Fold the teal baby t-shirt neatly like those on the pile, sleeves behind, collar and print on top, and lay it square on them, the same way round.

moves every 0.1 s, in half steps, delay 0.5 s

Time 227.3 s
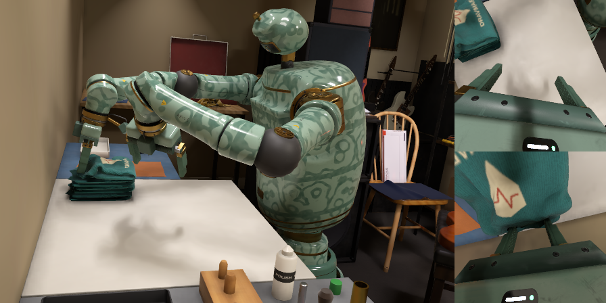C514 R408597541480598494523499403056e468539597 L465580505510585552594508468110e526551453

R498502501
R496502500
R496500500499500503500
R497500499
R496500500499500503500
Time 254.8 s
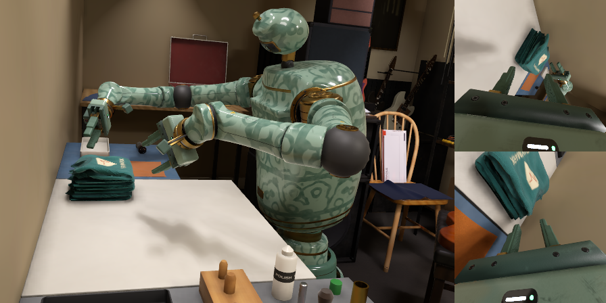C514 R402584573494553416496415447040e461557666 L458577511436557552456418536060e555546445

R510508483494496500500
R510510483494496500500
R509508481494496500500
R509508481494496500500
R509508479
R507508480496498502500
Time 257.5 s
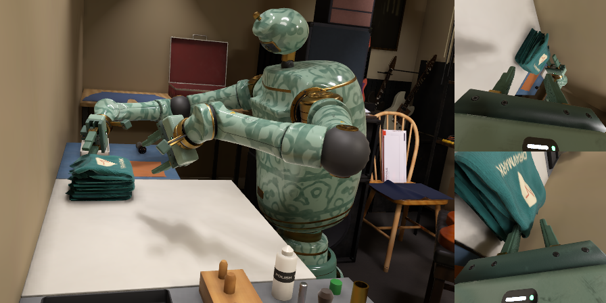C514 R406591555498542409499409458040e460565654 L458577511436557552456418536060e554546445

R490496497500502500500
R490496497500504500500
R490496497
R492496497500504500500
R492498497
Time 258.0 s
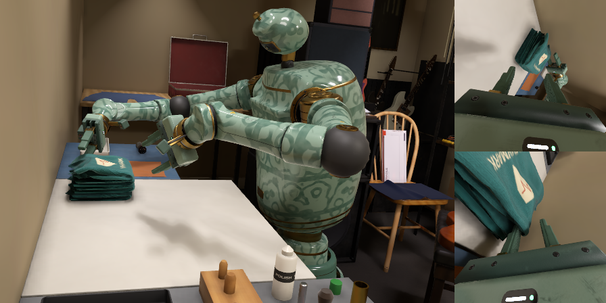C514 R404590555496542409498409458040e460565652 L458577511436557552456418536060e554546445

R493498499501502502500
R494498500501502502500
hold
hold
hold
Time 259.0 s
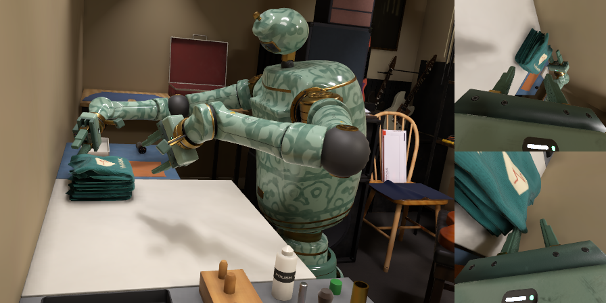C514 R400590553492542410496409458040e459564650 L458577511436557552456418536060e554546445

R496496528
R499494529502500499500
R503492527504500498500
R504490526506500500500
R504490526506500500500
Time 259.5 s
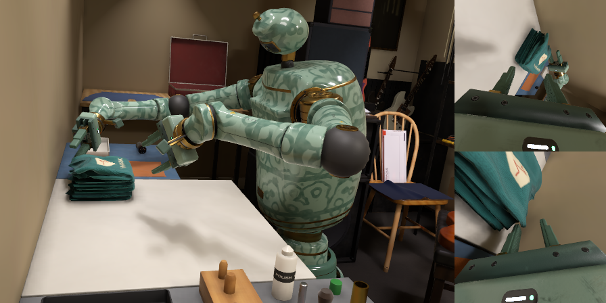C514 R397590557489542410495409458040e460564652 L458577511436557552456418536060e554546445

R506490526506498500500
R508490525506498500500
R510486524508498499500
R512484523508498499500
R511486517507498497500
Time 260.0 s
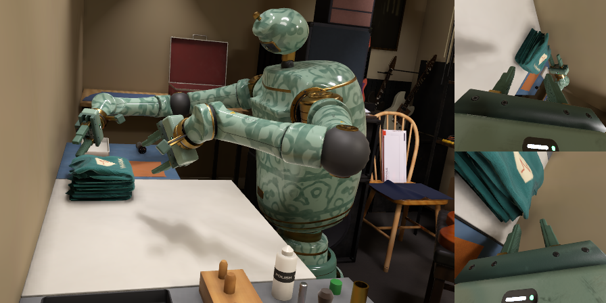C514 R397588564489545412494411455040e460563657 L458577511436557552456418536060e554546445

R509492511
R507496506
R503498503503500501500
hold
hold
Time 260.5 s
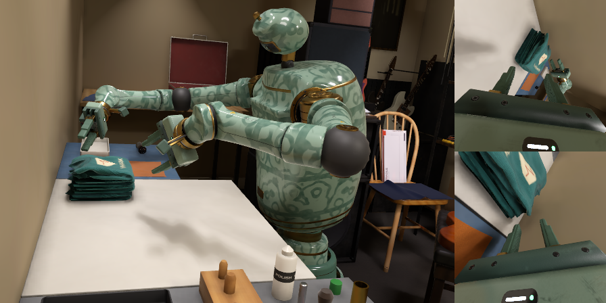C514 R399585570491552415494414449040e461558663 L458577511436557552456418536060e554546445

R501496497502500499500
R503494497506502498500
R504492494509502496500
R505490491511502495496
R505488487515504494500
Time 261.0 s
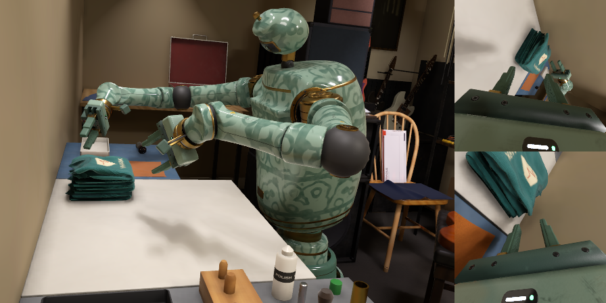C514 R400585571491553416494415447040e461557664 L458577511436557552456418536060e554546445

R509488485517504495500
R510486483522502495500
R510486483524502495496
R512486482524502495500
R512490482523502497500
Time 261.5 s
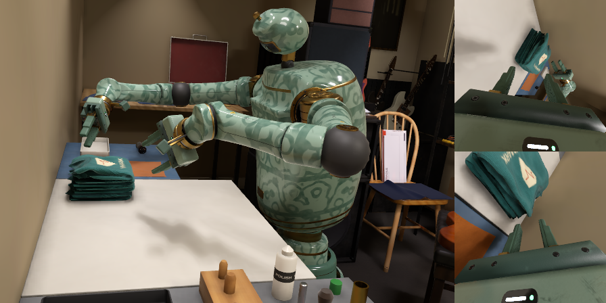C514 R401583569491561421490421440036e459552662 L458577511436557552456418536060e554546445

R512492482522500502500
R512496482521498504496
R512498482521498504500
R514500481520496507500
R513502479521494509500
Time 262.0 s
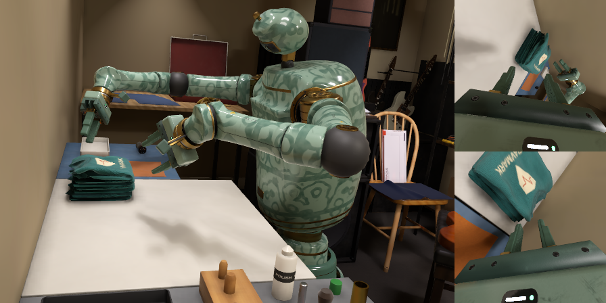C514 R403580565492574434486433427032e457544656 L458577511436557552456418536060e554546445

R515504479523492508497
R515504479523490508500
R516504481523488508500
R514504481523488508500
R514504481523486508497
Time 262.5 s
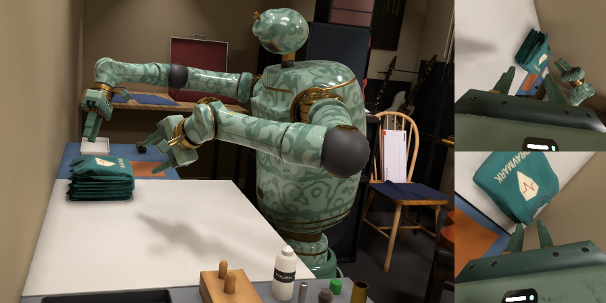C514 R407580559490586450492450414028e456535645 L458577511436557552456418536060e554546445

R514504481523486508500
R514506481523488508500
R513506484520490507500
R511506485520492507497
R510510483518494506500
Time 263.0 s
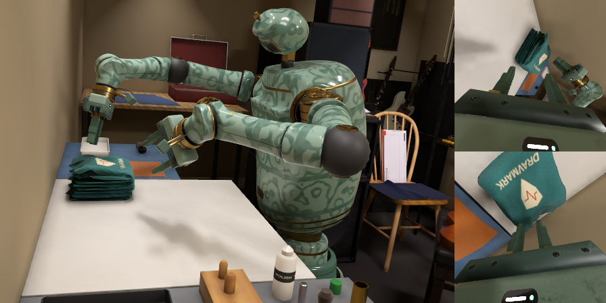C514 R411582554487594468505468405022e457529633 L458577511436557552456418536060e554546445

R508512484518494506500
R505516485516496507500
R503518486513496505500
R503518490508498503500
R500516496
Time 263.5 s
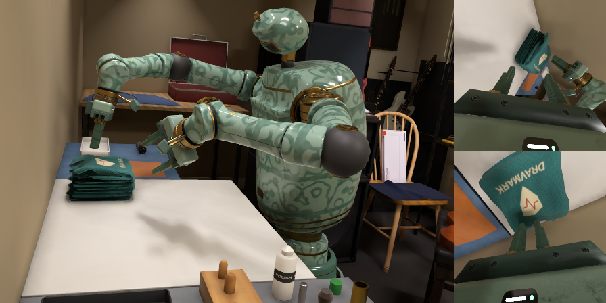C514 R414584549483597485515487402019e459526620 L458577511436557552456418536060e554546445

R497516499
R498516501
R500516500
R500514500500500500497
R500512500
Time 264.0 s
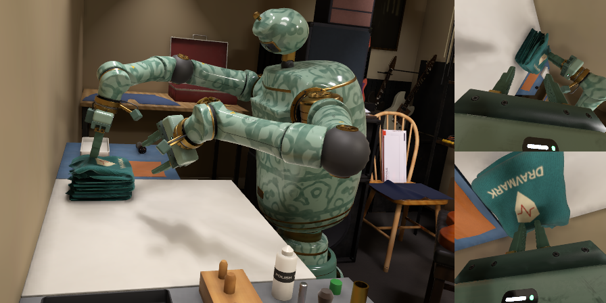C514 R415589546480598494518497402019e462528612 L458577511436557552456418536060e554546445

R502510499
R502510499
R502508499
R500504500
R500502500500500500503
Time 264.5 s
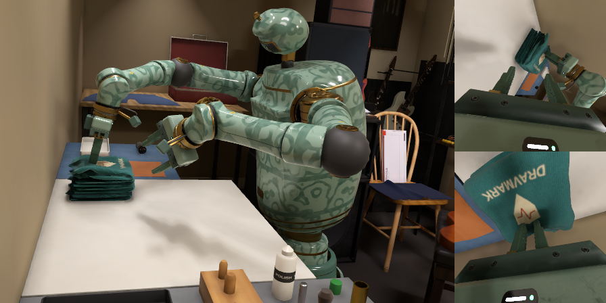C514 R414593546480598494517497402016e462531612 L458577511436557552456418536060e554546445

hold
hold
R501500502500500500497
hold
hold
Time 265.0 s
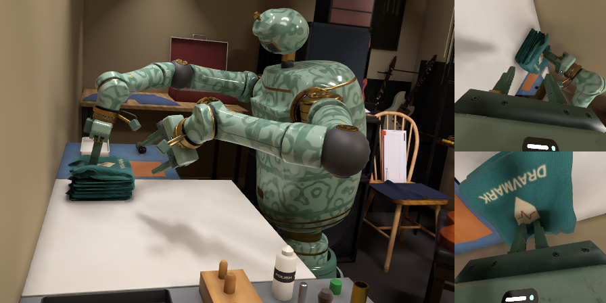C514 R414595546480598494517497402019e462532611 L458577511436557552456418536060e554546445

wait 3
R500500500500500500503
hold
hold
R501500502500500500497
hold
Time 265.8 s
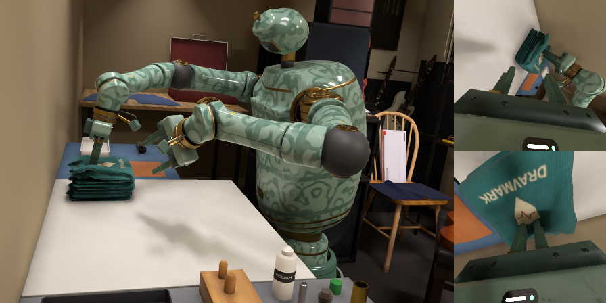C514 R414595546480598494517497402016e462532611 L458577511436557552456418536060e554546445

hold
R502498499
hold
hold
R500500500500500500503
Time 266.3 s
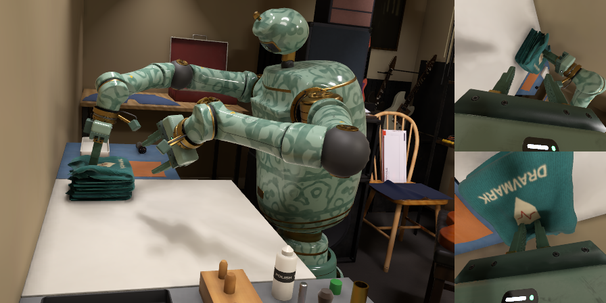C514 R414595546480598494517497402016e462532611 L458577511436557552456418536060e554546445

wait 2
R501502502501500502505
hold
R500502500500498500509
hold
R500502500502498499509
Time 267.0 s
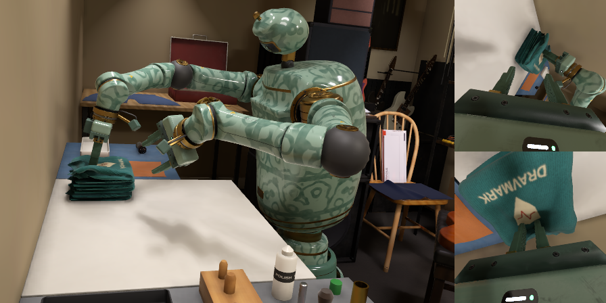C514 R414595546480598494517497402018e462532611 L458577511436557552456418536060e554546445

hold
R499502498500498500510
hold
R500502500500498500509
hold
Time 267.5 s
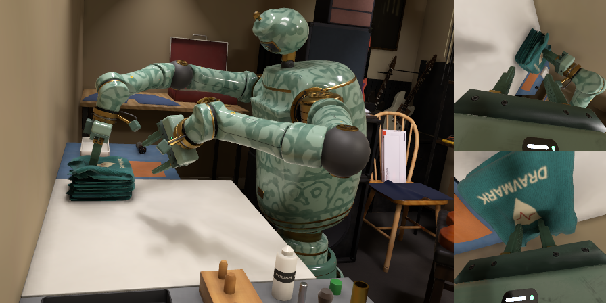C514 R414596546480598494518498402040e462532611 L458577511436557552456418536060e554546445

R500502500500498500510
hold
R499502498500500500510
hold
R499502498501498502509
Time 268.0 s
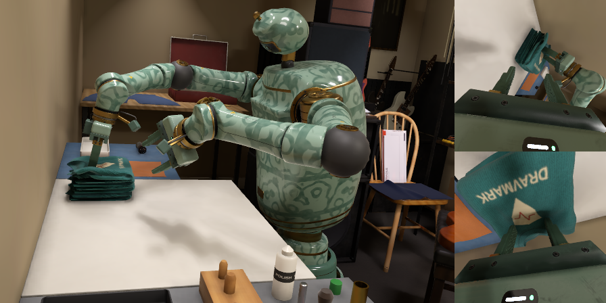C514 R414596545480598494520498402058e462532610 L458577511436557552456418536060e554546445

hold
R500502500500498500509
hold
R500504500500498500506
hold
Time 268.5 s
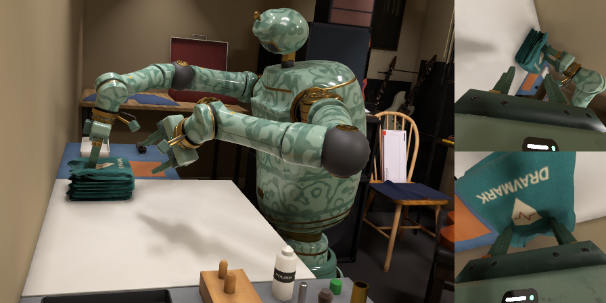C514 R414596545480598494521498402085e462533610 L458577511436557552456418536060e554546445

R499502498
hold
hold
hold
hold
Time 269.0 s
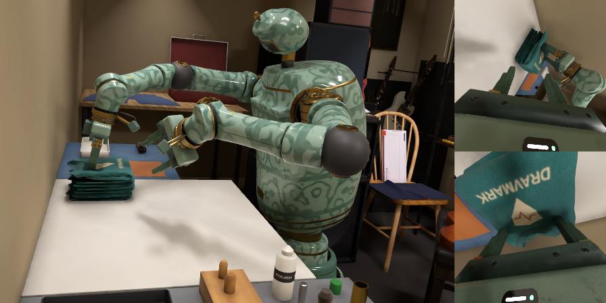C514 R413596545480598494522499403099e462533610 L458577511436557552456418536060e554546445

hold
R502502499
R503502501
R503502501
R503502501502500499500
R504502500
hold
R504502500
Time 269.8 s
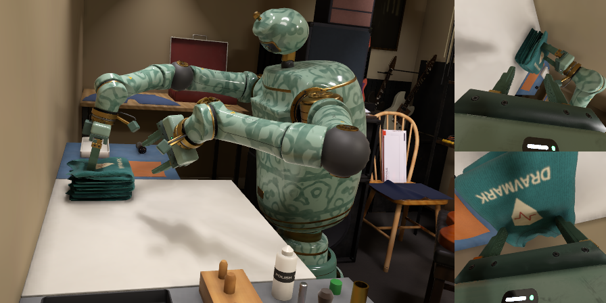C514 R413596545480598494523499403099e462533610 L458577511436557552456418536060e554546445

R504502500
R504502500
R504500500
R504498500
R504494500
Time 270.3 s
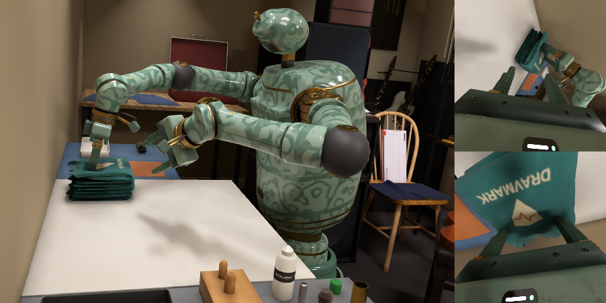C514 R414596545480598495522499403099e462533610 L458577511436557552456418536060e554546445

R503488501
R503482501
R503478501
R501476502
R501476502
